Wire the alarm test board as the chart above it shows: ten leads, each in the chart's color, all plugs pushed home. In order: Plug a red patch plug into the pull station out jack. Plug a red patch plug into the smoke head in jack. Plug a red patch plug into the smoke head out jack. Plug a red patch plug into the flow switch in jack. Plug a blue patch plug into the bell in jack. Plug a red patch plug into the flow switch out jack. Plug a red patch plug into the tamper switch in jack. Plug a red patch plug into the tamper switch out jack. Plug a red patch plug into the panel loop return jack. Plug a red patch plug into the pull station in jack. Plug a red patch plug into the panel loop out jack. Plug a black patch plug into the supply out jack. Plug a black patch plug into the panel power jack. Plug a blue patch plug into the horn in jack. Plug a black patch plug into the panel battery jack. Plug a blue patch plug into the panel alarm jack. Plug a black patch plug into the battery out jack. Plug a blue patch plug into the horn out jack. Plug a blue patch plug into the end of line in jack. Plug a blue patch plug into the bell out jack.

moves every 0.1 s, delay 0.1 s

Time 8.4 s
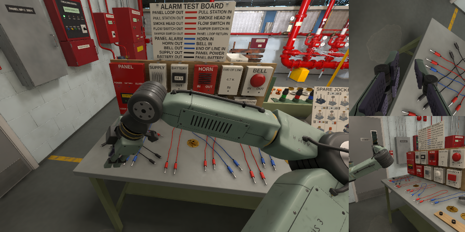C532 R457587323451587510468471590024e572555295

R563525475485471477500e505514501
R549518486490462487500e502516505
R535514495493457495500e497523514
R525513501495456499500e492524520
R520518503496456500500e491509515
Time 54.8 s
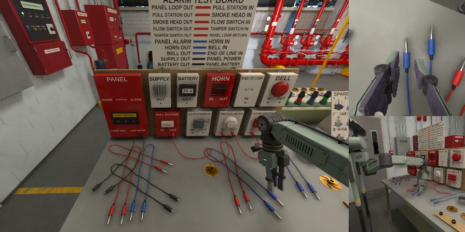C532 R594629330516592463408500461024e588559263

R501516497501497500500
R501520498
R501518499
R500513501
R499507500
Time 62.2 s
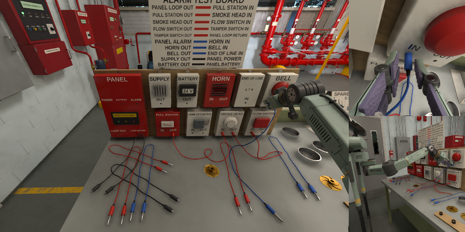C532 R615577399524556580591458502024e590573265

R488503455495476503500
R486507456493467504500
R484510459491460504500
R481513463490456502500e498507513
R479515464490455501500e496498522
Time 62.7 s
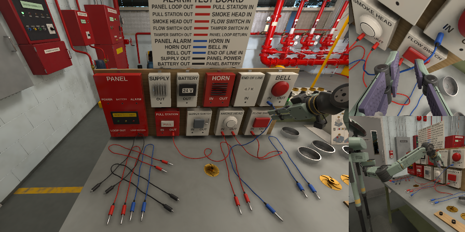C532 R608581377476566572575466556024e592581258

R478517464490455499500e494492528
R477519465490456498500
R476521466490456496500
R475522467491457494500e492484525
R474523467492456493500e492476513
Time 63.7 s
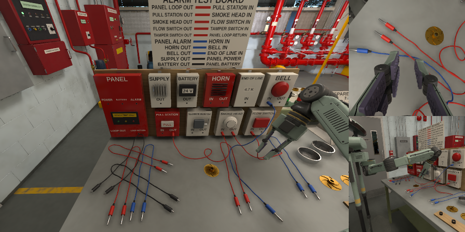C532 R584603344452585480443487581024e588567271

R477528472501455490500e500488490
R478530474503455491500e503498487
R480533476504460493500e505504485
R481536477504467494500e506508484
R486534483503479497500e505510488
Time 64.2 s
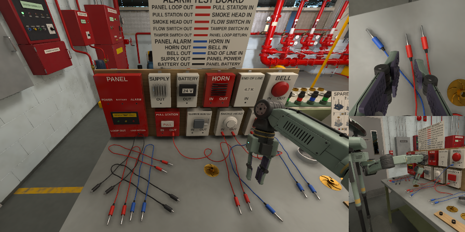C532 R572619331491592461402498518024e588562265

R491528490501491499500
R497515497
R499506499
hold
hold
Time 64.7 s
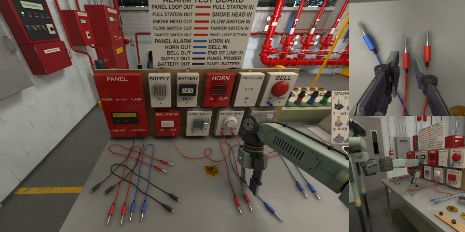C532 R569628327499592462400500505024e590566262

hold
hold
R500511500499499500500
R501521499
R501522499
R500514499e501505500
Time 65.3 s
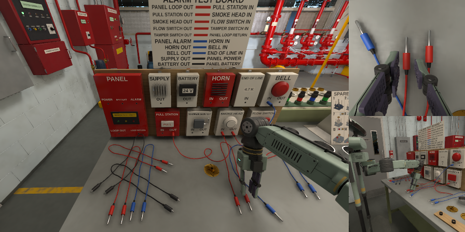C532 R569633327499592461400500504024e590569263

R500508500500500500500e500501501
R500505500
hold
R500503500500500500476
hold
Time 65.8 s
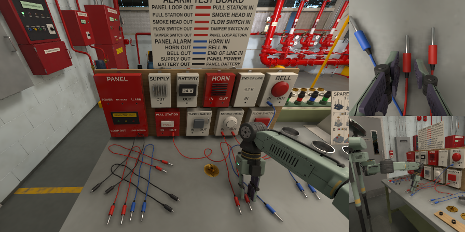C532 R569637326499592461400500504024e591570263

hold
hold
hold
hold
R499502500
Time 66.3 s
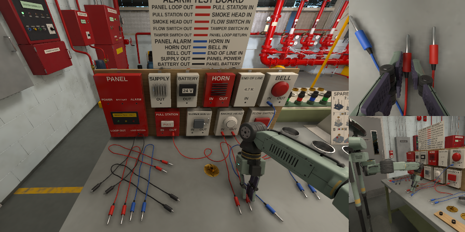C532 R569637326499592461400501504013e590570263

hold
hold
R499490498e499490497
R500476497500501501500e496473494
R505459499500507501500e494466493
R509451502500516503500e494472492
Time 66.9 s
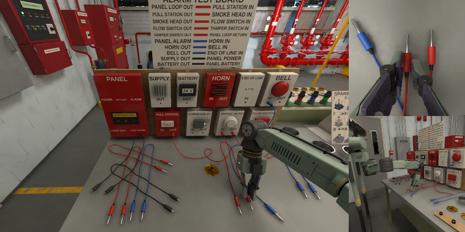C532 R569633326499592461400500504013e590565262

R513456507501529505500e497484490
R516466511502539505500e499492488
R519476514503544506500e501496486
R521483516504546505500
R522489517505546504500
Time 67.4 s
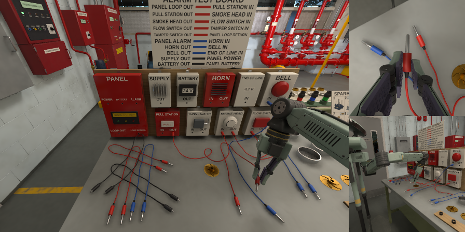C532 R577612331470592475422491562013e589557255

R524492519506546503500
R526495521507546503500e503504476
R527498522507545502500e501500476
R528501524507545500500e499496477
R529503526507545498500e498494479
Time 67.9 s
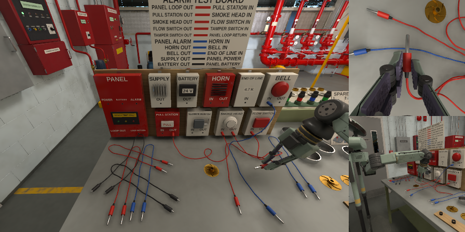C532 R589609340460591511484481597013e590559246

R529506528507545497500
R530508529507545497500
R530509530506545496500e499497496
R528510531505544495500e500499506
R527512535505545494500e501502519
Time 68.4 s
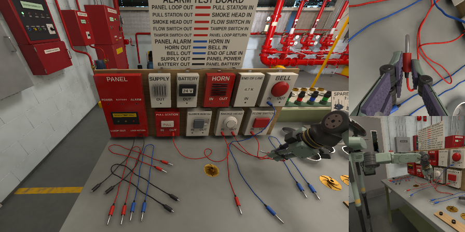C532 R605612354487589544558471576013e589556240

R526513537504543493500e501504532
R526516544502542493500e497501551
R525517549501537493500e491499565
R521518553501526494500e488507569
R516517551501514496500e487516561
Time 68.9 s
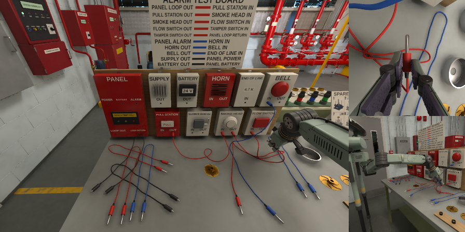C532 R619619375530586541591461515013e588557260

R509514543e488517549
R503509530500501498500
R500504516
R499502506
hold
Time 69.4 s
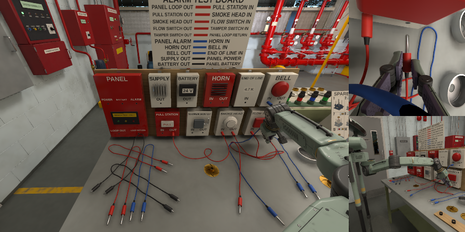C532 R624625394538584538591458503013e583564282

hold
hold
R500500505500501500500
R500500509500502500500
R499500511500502500500
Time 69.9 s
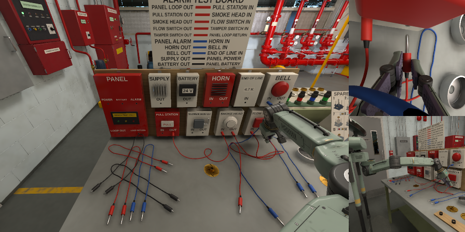C532 R624625395538584538591458503013e583564283

R500500509501501500500
R500500509503499500500
R500500508506497500500
R500500505513494500500
R500500502518492500500
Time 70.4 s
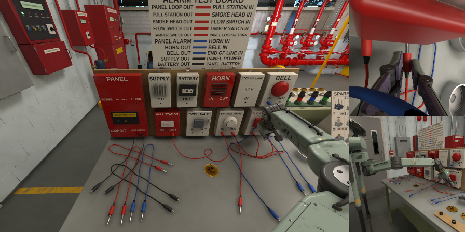C532 R624625400538582543591457502013e582567286

R500500500521490501500e519511459
R499500500522489501500
R499500500521490501500
R499500502518492501500
R498500507510495500500
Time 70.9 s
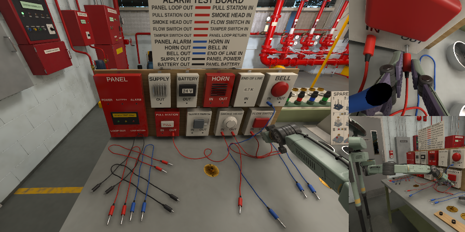C532 R624626399527561575591458501013e590574267

R497501511
R497501515
R497501518501499500500
hold
R497501508
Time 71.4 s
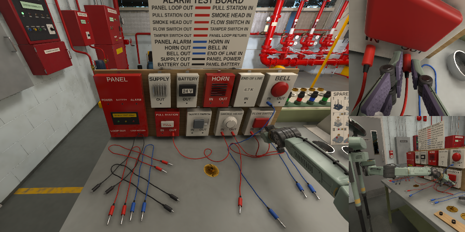C532 R624626404526556579591458501013e590579267

R497501507
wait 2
R498501505501499500511e499499503
R499500503e499497500
R500501501
R501500497
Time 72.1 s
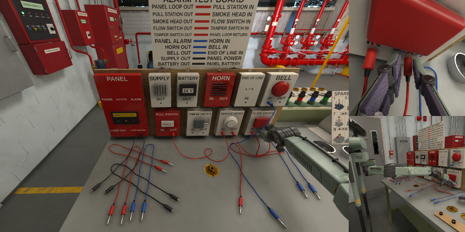C532 R624625404525556579590457501022e590577268

R500493489
R497484477499498500500
R491477463498491501500
R484475454496482503500
R481481455493475504500e506524460
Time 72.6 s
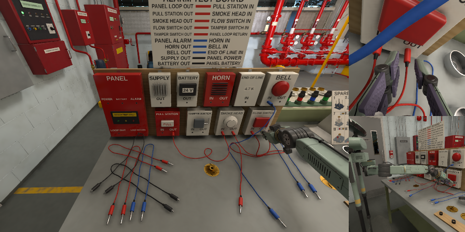C532 R621618393518557580590458509024e592574258

R480486461492469504500e504536478
R477490463491464504500e501530494
R473491460491460503500e500513505
R469493458490457501500e500501514
R467495458489457499500e499494520
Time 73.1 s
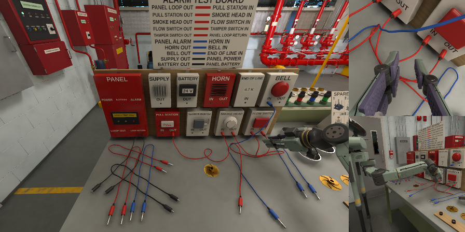C532 R609612372471568567570468563024e593585248

R465498459489457498500
R463499459489457496500
R463502460490457494500e497481519
R462504460491455493500e497479517
R462506461492455492500e497482514
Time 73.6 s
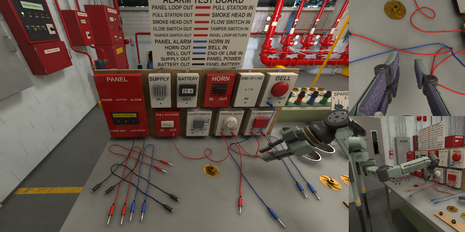C532 R591612351444580519505480598024e593581256

R463507463493455490500e496476509
R465510465495455489500e494464506
R466512467497454489500e493462503
R467516468499455490500e492464500
R468522468500458490500e495476496
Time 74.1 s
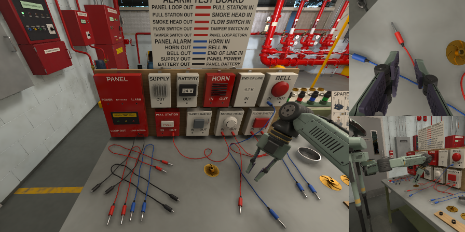C532 R571618331468590471425495565024e590563259

R475525474501469493500e499493495
R482526483501483497500e502504495
R491521491500494499500e502507497
Re501504499
R500502499
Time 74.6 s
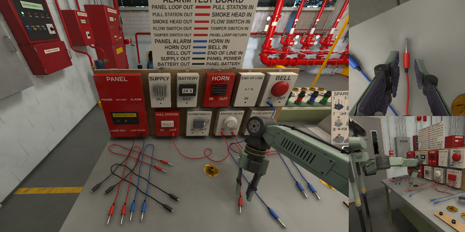C532 R562628323485592464408501540024e590562257

R500500500
hold
hold
R501511499
R501521498500500501500
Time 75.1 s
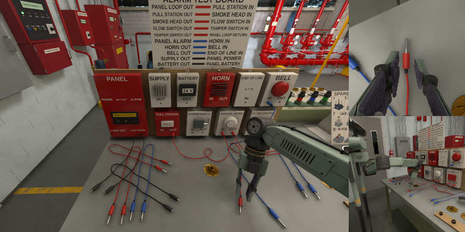C532 R563630323485592464409501541024e590563257

R501522498e502510501
R500515500
R500509500
R500505500500501500500
R500503500
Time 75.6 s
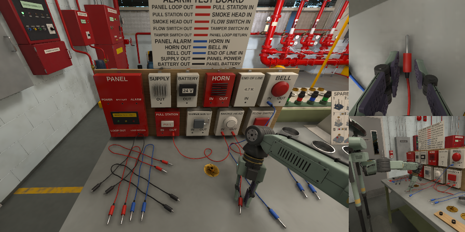C532 R563637323484592464409500541024e591567257

hold
R500503500500500500476
hold
hold
hold
hold
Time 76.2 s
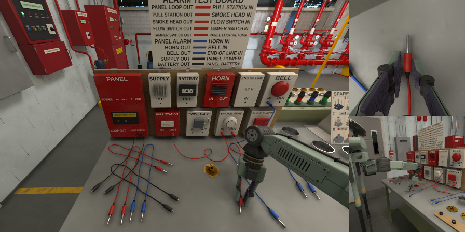C532 R563637323484592464409501541014e591567257

hold
hold
hold
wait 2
R497491499
R496477498e498487495
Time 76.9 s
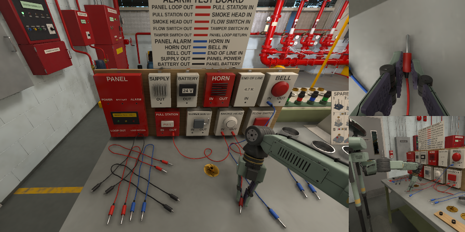C532 R563637323484592464409501541013e591566257

R494458498500504501500e496478494
R492448501500511500500e494473493
R489450507500525500500e493474492
R487460512500537500500e493477490
R486470518500545501500e498491489
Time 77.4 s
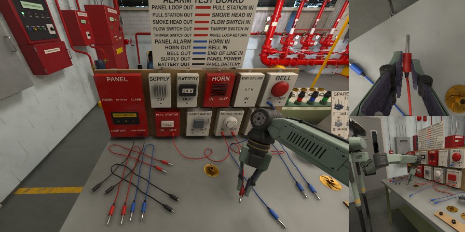C532 R559617323479592468417500556013e589556254

R485479521500546501500e502502488
R483487523500547500500e504509490
R481492525500546500500e505514492
R480497527501545500500e502505493
R480501530501546500500e500500496
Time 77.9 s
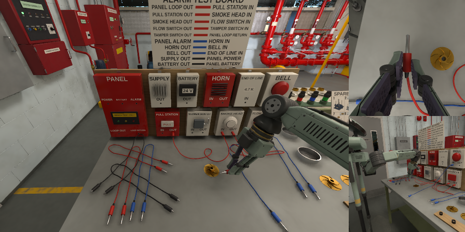C532 R550606336462592497493500600013e589556248

R479505532500546499500e499495501
R478508533500546500500e498496508
R477511535500546500500e498497515
R478513536501544500500e497499523
R479514538501544499500e495499533
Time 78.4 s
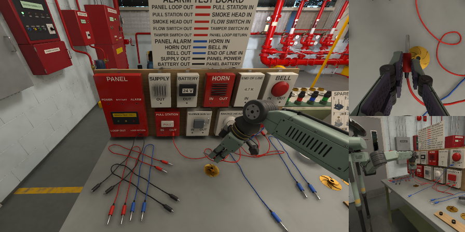C532 R539610353472593525568501573013e588555255

R479516540500544499500e493503543
R479519545500541500500e489510555
R480521550501535500500e483509560
R483522553501525499500
R488519552501514499500
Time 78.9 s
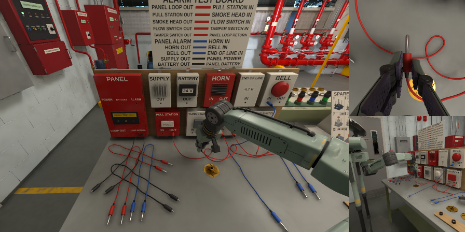C532 R528620376495593536599501512013e581558282

R493515542
R497510530
R499505515
R501502506500500499500
hold
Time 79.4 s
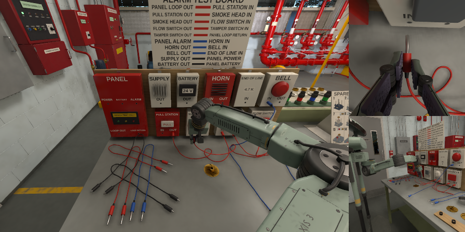C532 R526625392498593537600500505013e576562293

hold
R500500504500501500500e497497503
R500499509e494497507
R499499511500501500500
R500500510
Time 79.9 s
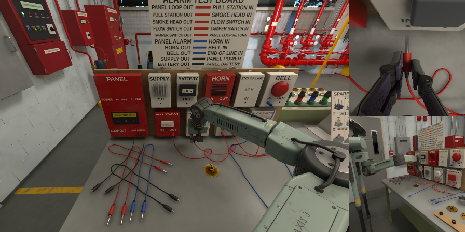C532 R526625395499593536600500503013e574562296

R501500509503500500500
R500500507507500500500
R500500505514501500500
R500500502521501500500
R500500500524501501500e519506473
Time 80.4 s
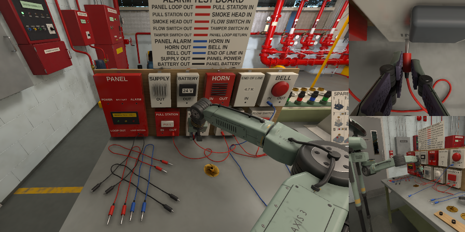C532 R526625398500587549600499502013e577563292

R500500500523500501500
R500501500521500501500
R500501501519499501500
R500501506512499500500
R499501512
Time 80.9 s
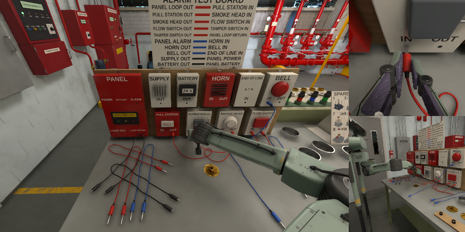C532 R526626398499563578600500501013e585574282

R499501517501500500500e494500512
R500501517
R500501516
hold
hold
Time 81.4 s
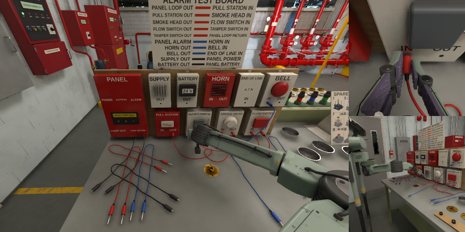C532 R526626403499562578600500501013e583573285

hold
hold
R500501503500499500511
R499501501
hold
